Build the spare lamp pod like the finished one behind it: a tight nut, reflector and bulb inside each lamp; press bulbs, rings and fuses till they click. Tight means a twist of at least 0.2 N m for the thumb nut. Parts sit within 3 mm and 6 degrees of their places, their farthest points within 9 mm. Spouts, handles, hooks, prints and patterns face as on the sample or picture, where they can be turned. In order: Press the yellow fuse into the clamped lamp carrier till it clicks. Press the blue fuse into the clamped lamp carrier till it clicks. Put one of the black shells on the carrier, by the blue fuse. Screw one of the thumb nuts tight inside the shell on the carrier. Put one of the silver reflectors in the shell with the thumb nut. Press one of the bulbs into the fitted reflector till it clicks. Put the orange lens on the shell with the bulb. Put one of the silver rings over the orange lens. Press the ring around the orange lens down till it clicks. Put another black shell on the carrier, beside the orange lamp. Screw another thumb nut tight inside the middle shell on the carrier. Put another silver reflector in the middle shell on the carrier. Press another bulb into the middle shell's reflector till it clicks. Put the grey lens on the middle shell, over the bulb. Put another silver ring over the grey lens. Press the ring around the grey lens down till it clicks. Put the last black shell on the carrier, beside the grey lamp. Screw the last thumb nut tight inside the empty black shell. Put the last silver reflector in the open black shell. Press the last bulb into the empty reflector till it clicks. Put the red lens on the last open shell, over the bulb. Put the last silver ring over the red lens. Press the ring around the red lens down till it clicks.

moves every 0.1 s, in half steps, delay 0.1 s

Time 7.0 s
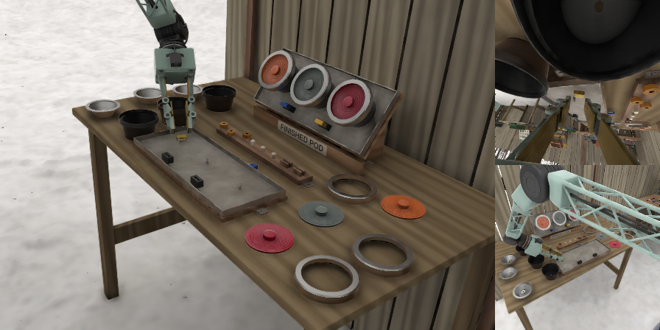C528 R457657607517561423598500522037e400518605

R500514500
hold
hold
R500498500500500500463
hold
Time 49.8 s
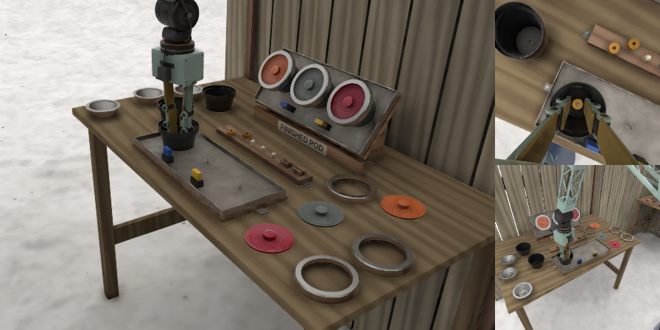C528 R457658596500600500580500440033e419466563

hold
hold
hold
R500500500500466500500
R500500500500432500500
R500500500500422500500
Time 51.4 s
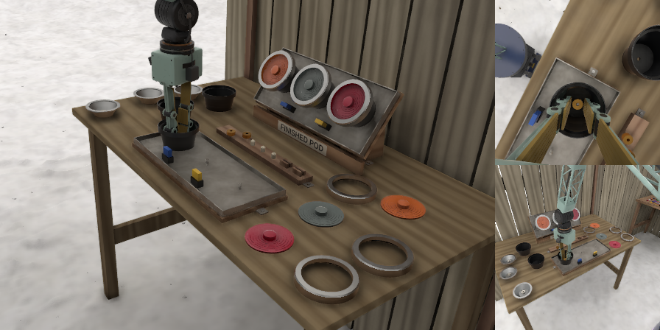C528 R456658596500600500542500591033e419466563

R500500500500422500500
R500500500500422500500
R500500500500422500500
R500500500500422500500
R500500500500422500500
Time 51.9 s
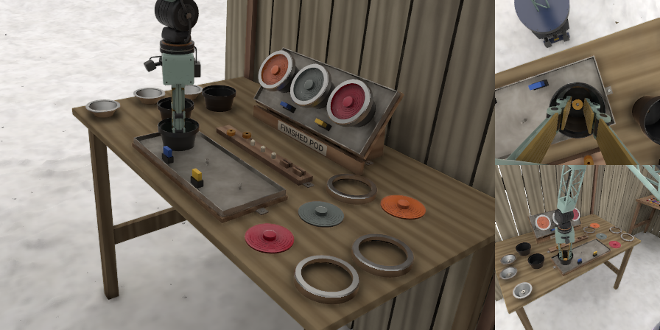C528 R456658596500600500468500595033e419466563

R500500500500422500500
R500500500500422500500
R500500500500422500500
R500500500498422499500
R500500500498422499500
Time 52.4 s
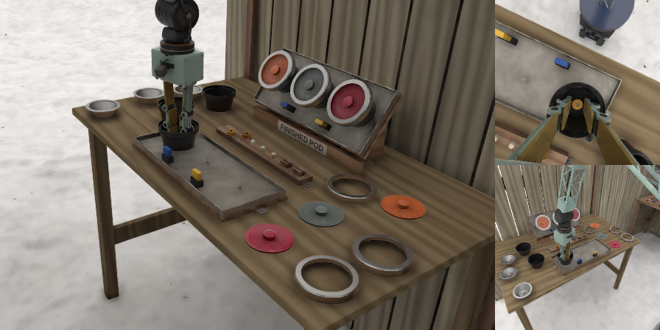C528 R456658595500600500412500547033e419466563

R500500500500422500500
R501500498500422500500
R500500500500422500500
R499500502500422500500
R500500500500422500500
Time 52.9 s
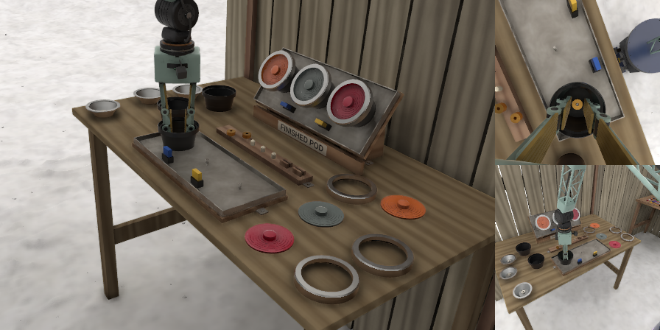C528 R456658596500600500404500474033e419466563

R500500500500422500500
R500500500500422500500
R500500500500422500500
R500500500500422500500
R500500500500422500500
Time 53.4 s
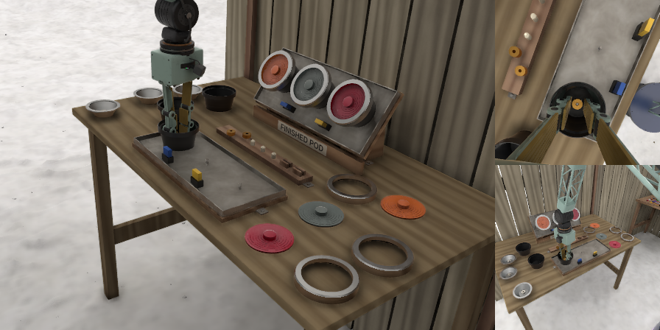C528 R456658596500600500448500415033e419466563

R500500500500422500500
R500500500500422500500
R500500500500422500500
R500500500500422500500
R500500500500432500500
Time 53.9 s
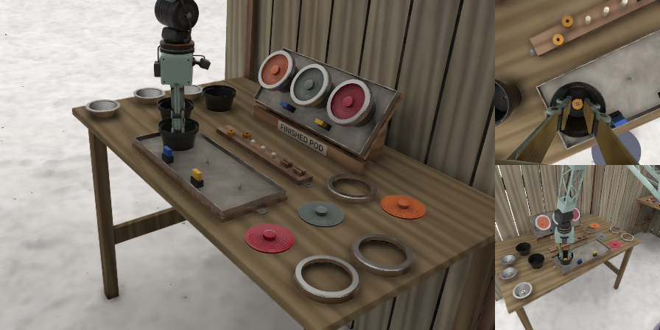C528 R456658596500600500521500402033e419466563

R500500500500462500500
hold
hold
R500500500500502500489
hold
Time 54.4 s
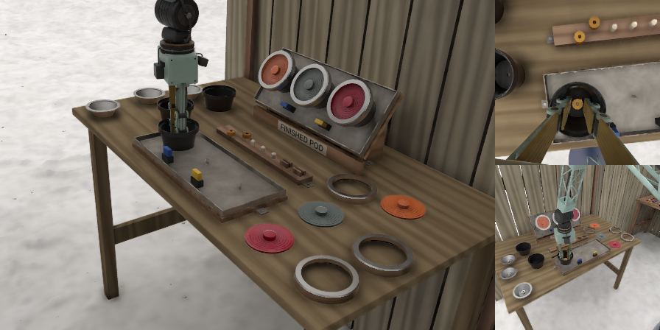C528 R456658596500600500537500407033e419466563

hold
hold
hold
R500500500500500500494
R500500500500510500500
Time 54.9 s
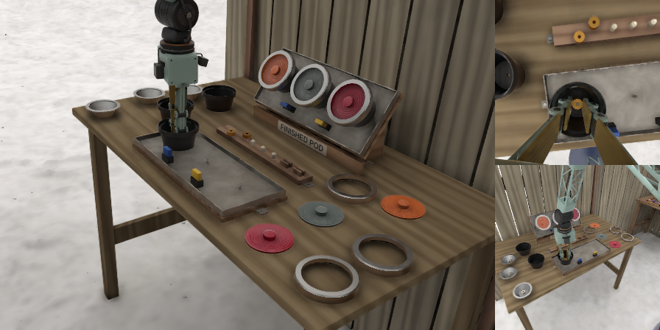C528 R456658596500600500537500407025e419466563

R500500500500540500500
R500500500500568500500
R500500500500578500500
R500500500500578500500
R500500500500578500500
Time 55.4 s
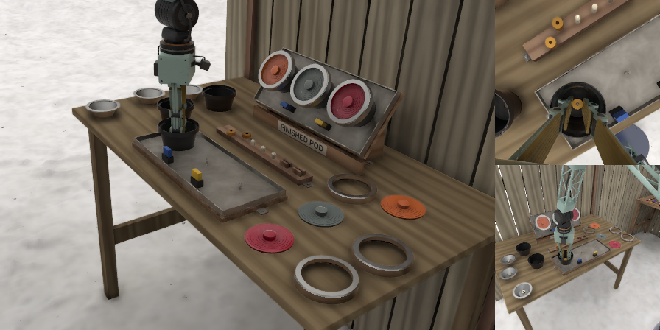C528 R456658596500600500479500402025e419466563

R501500498500578500500
R501500498500578500500
R501500498500578500500
R500500500500578500500
R500500500500578500500
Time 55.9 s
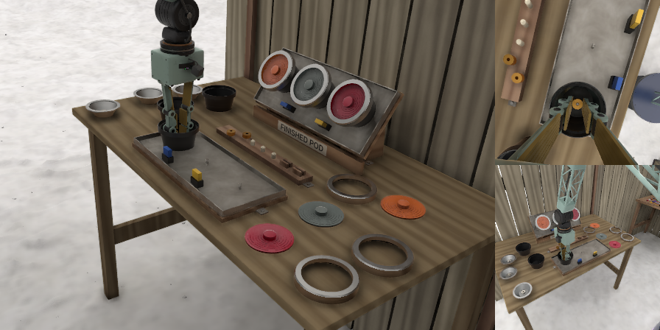C528 R456658596500600500418500443025e419466563

R501500498500578500500
R501500498500578500500
R499500497500578500500
R498500499500578500500
R499500497500578500500
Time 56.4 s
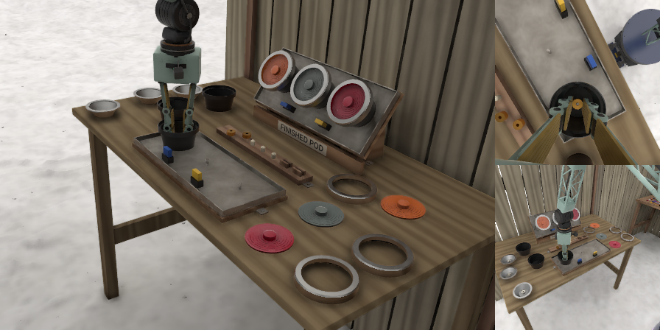C528 R457658596500600500401500516025e419466563

R499500497500578500500
R499500497500578500500
R498500499499578502500
R498500499499578502500
R498500499500578500500
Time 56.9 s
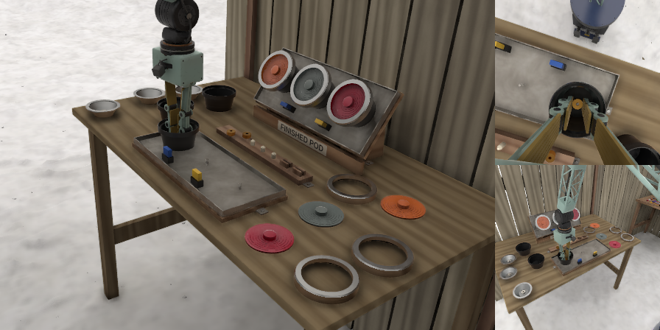C528 R457658596500600500439500579025e420466563

R498500499500578500500
R498500499499578502500
R498500499499578502500
R498500499500578500500
R498500499500578500500
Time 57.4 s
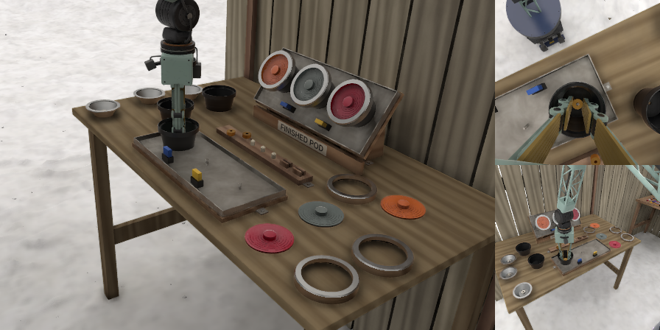C528 R457658596500600500510500600025e419466563

R498500499500578500500
R498500499500578500500
R498500499500578500500
R500500500502578501500
R500500500502578501500
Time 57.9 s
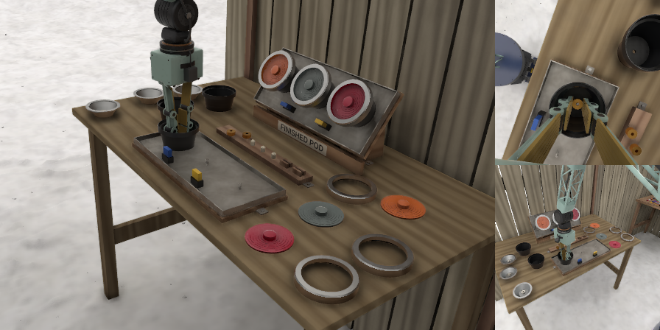C528 R457658596500600500576500566025e419466563

R500500500500578500500
R500500500498578499500
R500500500500578500500
R500500500502578501500
R500500500502578501500
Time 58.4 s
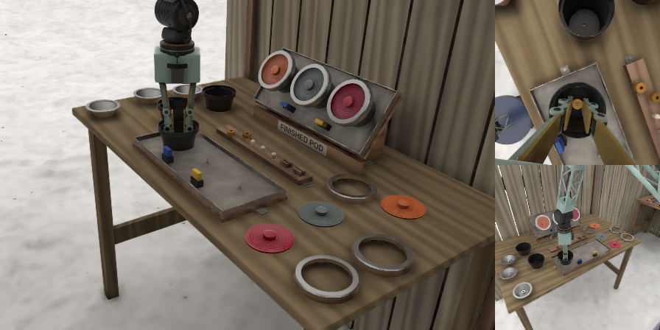C528 R457658596500600501600500495025e420466563

R500500500498578499500
R500500500500578500500
R500500500500564500510
R500500500500532500507
hold
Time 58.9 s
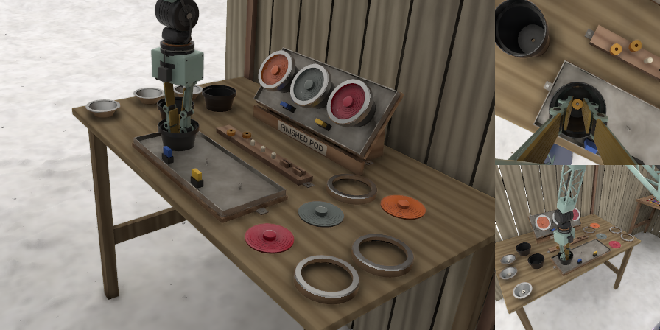C528 R456658596500600500580500440034e419466563

hold
hold
hold
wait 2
R500500500500466500500
R500500500500432500500
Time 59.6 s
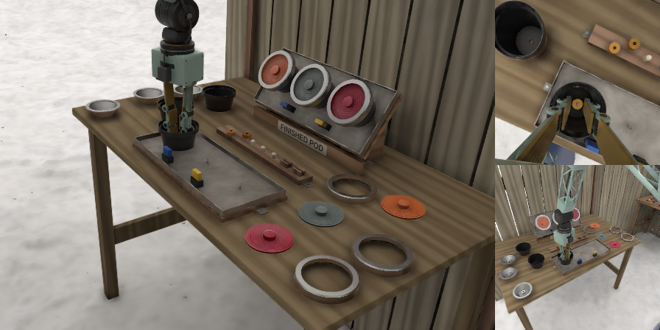C528 R457658596500600500582500443032e419466563

R500500500500420500500
R500500500500420500500
R500500500500422500500
R500500500500422500500
R500500500500420500500
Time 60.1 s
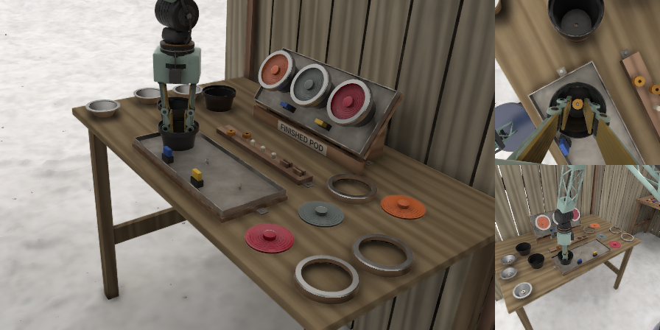C528 R456658596500600500599500515032e419466563

R500500500500420500500
R500500500500422500500
R500500500500422500500
R500500500500422500500
R500500500500422500500
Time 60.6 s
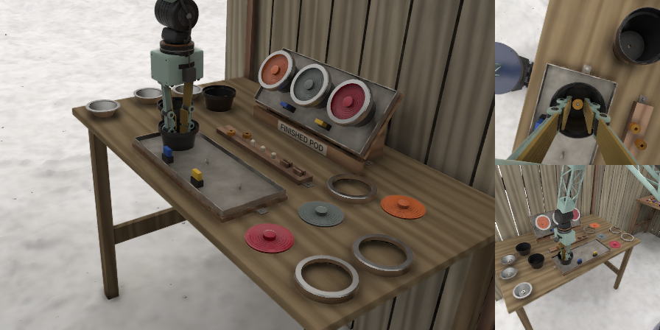C528 R456658596500600500560500580032e419466563

R500500500500420500500
R500500500500420500500
R500500500500422500500
R502500501500422500500
R502500501500422500500
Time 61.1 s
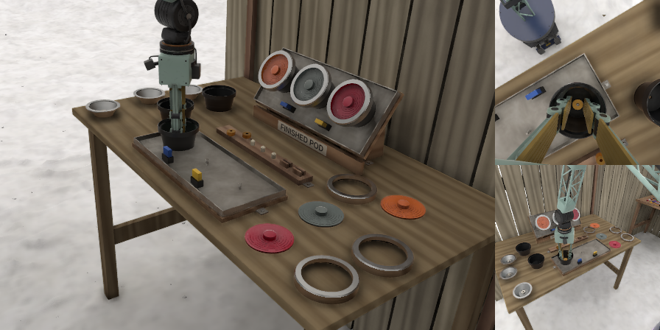C528 R456658595500600500489500599032e419466563

R500500500500420500500
R498500499500420500500
R500500500500422500500
R500500500500422500500
R500500500500420500500
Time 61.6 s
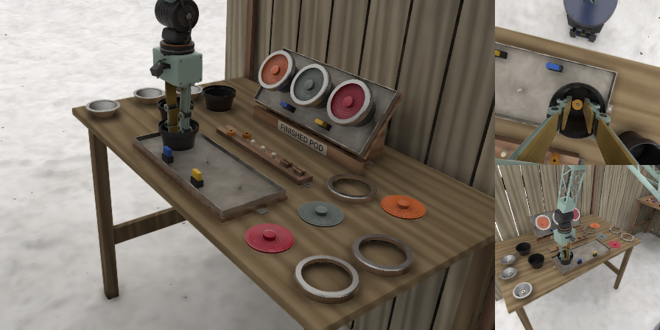C528 R457658596500600500423500564032e420466563

R500500500500420500500
R500500500498422499500
R500500500498422499500
R500500500500422500500
R500500500500422500500
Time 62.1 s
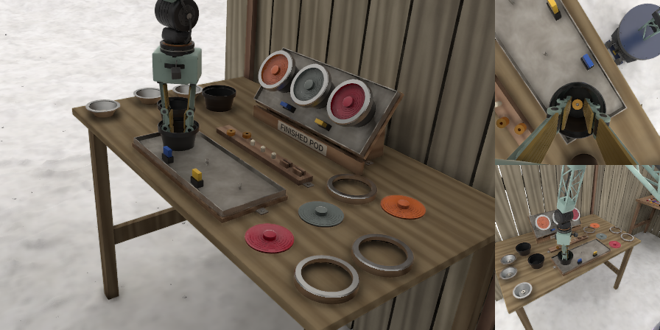C528 R456658596500600500400500492032e419466563

R500500500500420500500
R500500500500420500500
R501500498500422500500
R500500500500422500500
R499500502500422500500
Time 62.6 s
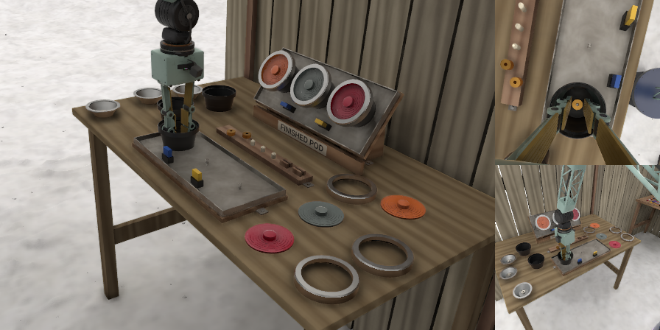C528 R457658595500600500433500425032e419466563

R500500500500420500500
R500500500500420500500
R500500500500422500500
R500500500500422500500
R500500500500420500500
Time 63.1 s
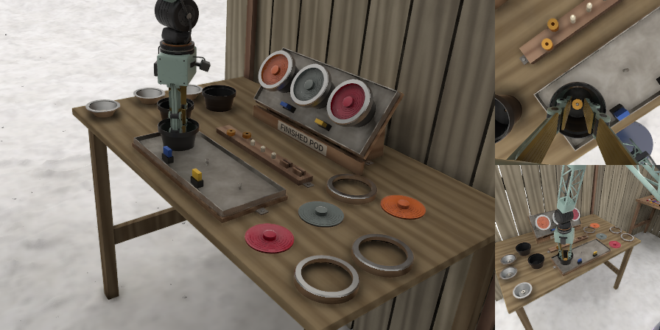C528 R456658596500600500504500400032e419466563

R500500500500432500500
R500500500500462500500
hold
hold
R500500500500502500485
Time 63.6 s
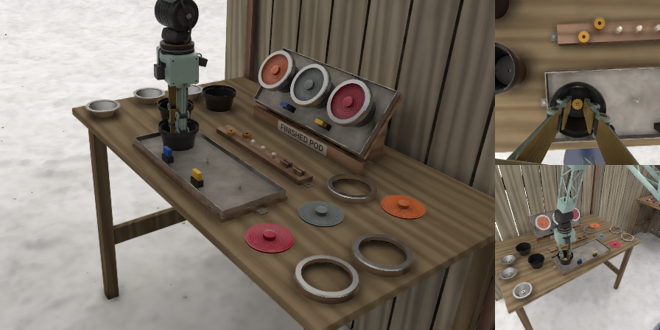C528 R456658596500600500543500410032e419466563

hold
hold
hold
hold
hold
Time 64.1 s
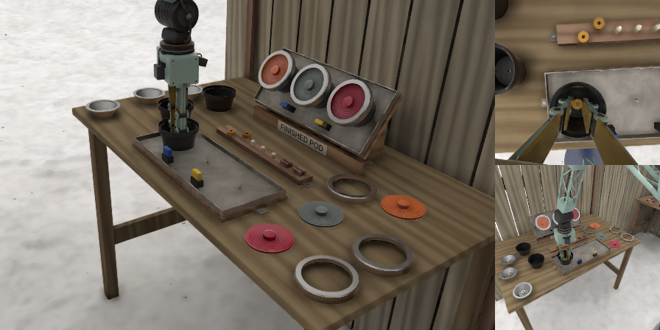C528 R456658596500600500542500409025e419466563

R500500500500510500490
R500500500500540500500
R500500500500568500500
R500500500500578500500
R500500500500578500500
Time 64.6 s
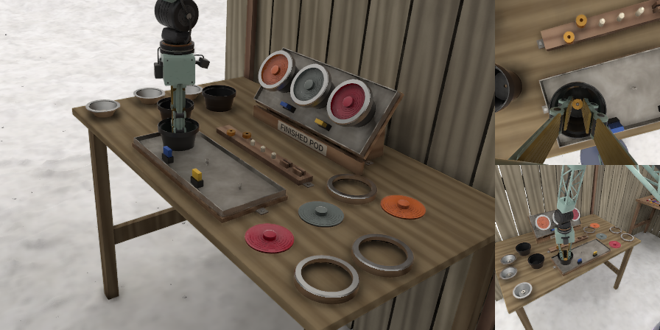C528 R456658596500600500507500400025e419466563

R500500500500578500500
R500500500500580500500
R501500498500580500500
R501500498500578500500
R500500500500578500500
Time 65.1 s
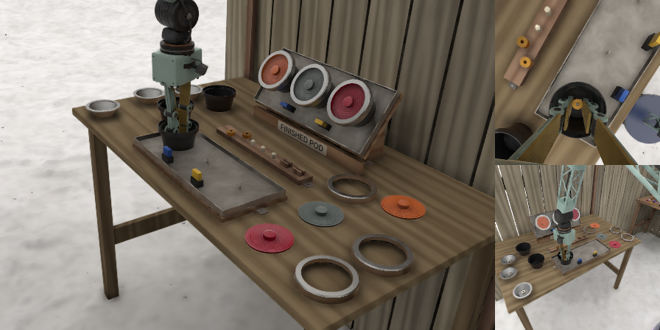C528 R456658596500600500436500423025e419467563

R500500500500580500500
R500500500500580500500
R501500498500578500500
R501500498500578500500
R499500497500580500500
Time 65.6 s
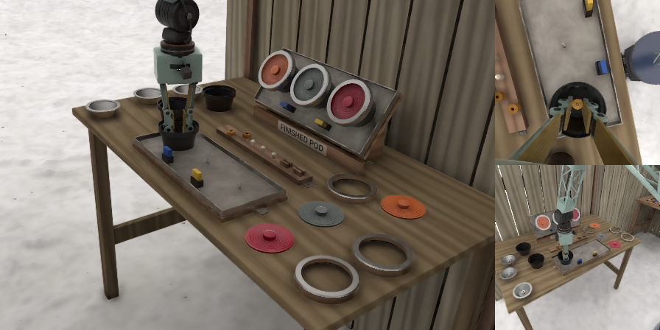C528 R457658596500600500401500488025e420467563

R498500499500580500500
R498500499500578500500
R498500499500578500500
R499500497500580500500
R499500497500580500500
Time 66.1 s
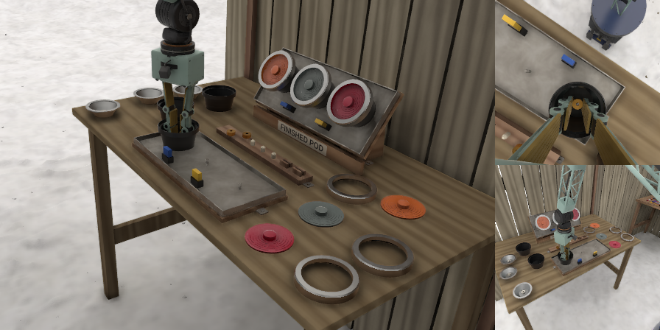C528 R457658596500600500421500561025e420467563

R498500499500578500500
R498500499500578500500
R498500499500578500500
R498500499500580500500
R498500499500580500500
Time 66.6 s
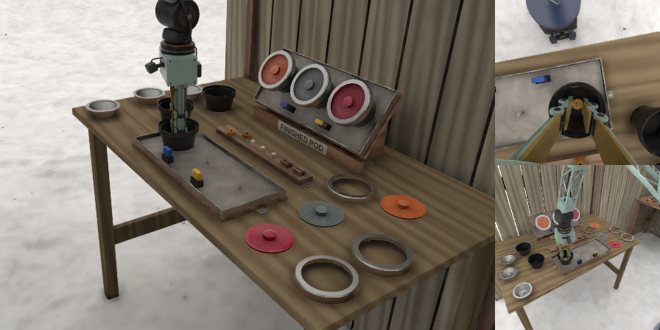C528 R457658596500600500485500599025e420467563

R498500499500578500500
R498500499500578500500
R498500499500580500500
R498500499500580500500
R500500500500578500500
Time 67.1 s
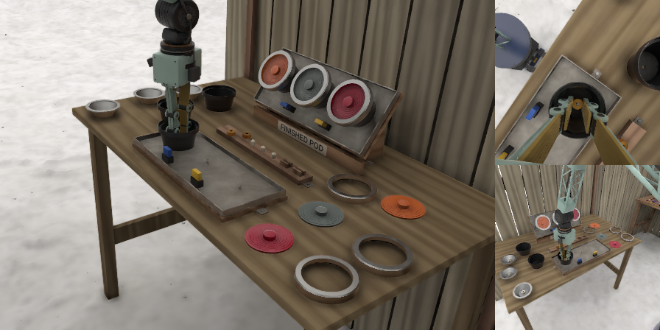C528 R457658596500600500558500582025e420466563

R500500500500578500500
R500500500500578500500
R500500500500580500500
R500500500500580500500
R500500500500578500500
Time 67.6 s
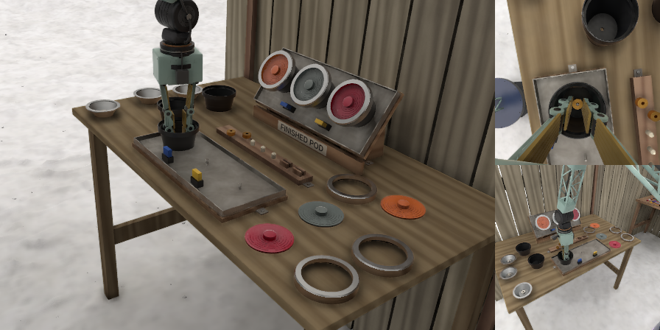C528 R457659596500600500598500519025e420467563

R500500500500578500500
R500500500500580500500
R500500500500580500500
R500500500500566500510
R500500500500534500507
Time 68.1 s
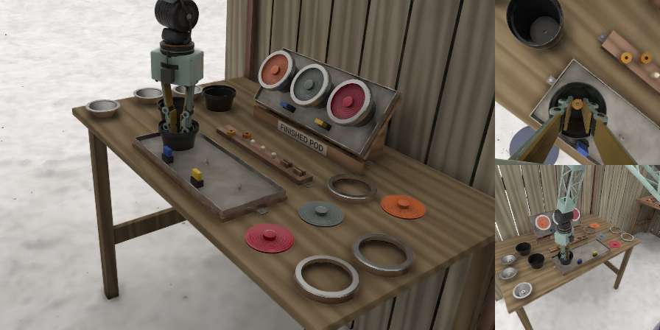C528 R456659596500600500586500448025e420467563

hold
R500500500500502500500
hold
hold
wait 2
R500474500
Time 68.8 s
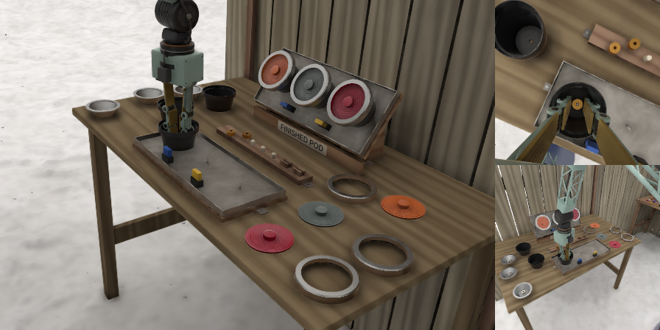C528 R457659596500600500580500440032e420467563

R500446500
R497420501500498500500
R494412506499494502497
R475414522499482502500
R455426540499472502500
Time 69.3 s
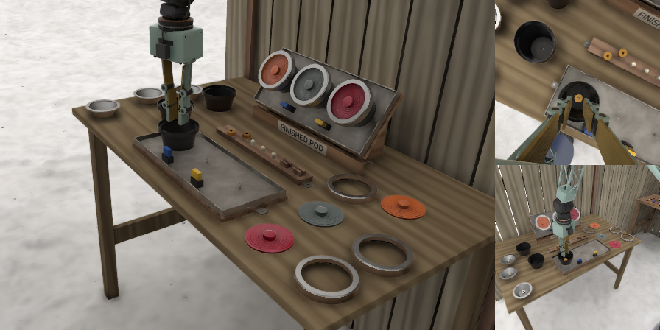C528 R454638598500600501584500446029e410451558

R436448555497468501500
R427468563499466502500
R420484566499466502500
R421492569499468502500
R421498569501468503500
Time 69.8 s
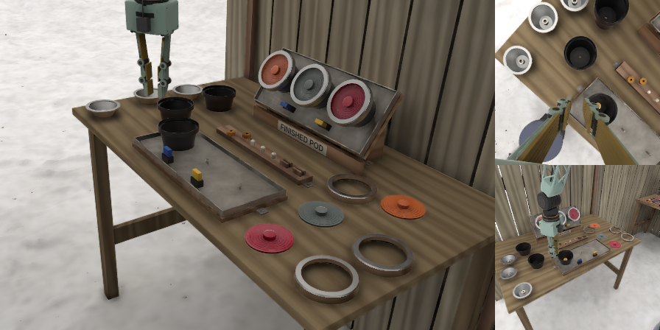C528 R434629614501600499597499474029e394445567

R421500569501466503500
R421500569501466503500
R418500570501468503500
R419502568503468502500
R422504567503468502500
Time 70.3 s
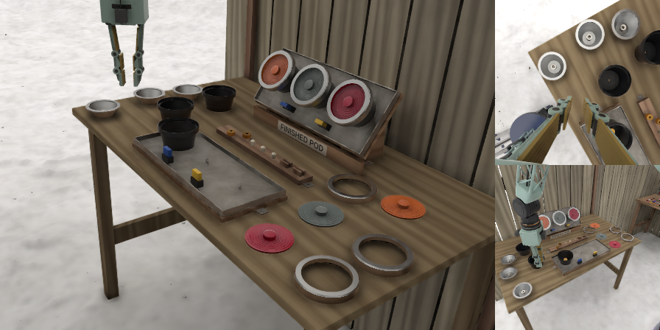C528 R412629633501600499600499506029e379446579

R422512567501468503500
R425524566501468503500
R429542560503468502500
R438558551503468502500
R458570535503472502500
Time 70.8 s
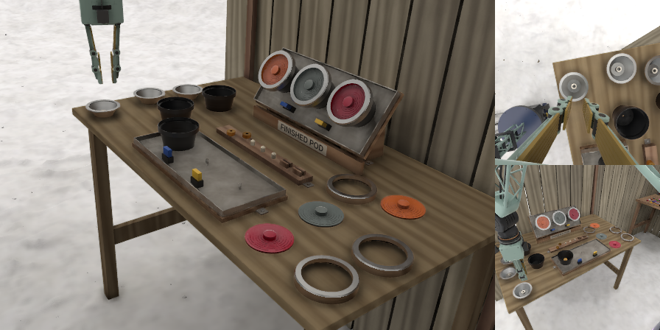C528 R392638650501600499593500536029e366454592

R478572521503476502500
R491556506503486502500
R497540501
R500520500
hold
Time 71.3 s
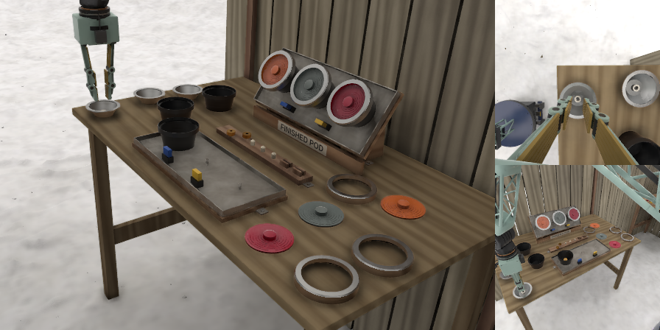C528 R389651653500600500588500547029e367464599

hold
hold
R503526499
R502550501
R502556501
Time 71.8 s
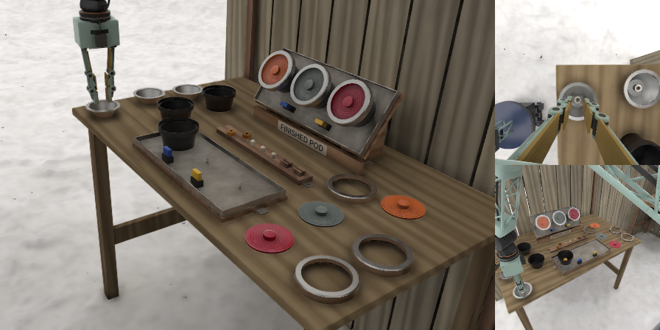C528 R389657653500600500589500546029e368468601

R500540500
R500522500
hold
hold
R500502500500500500490
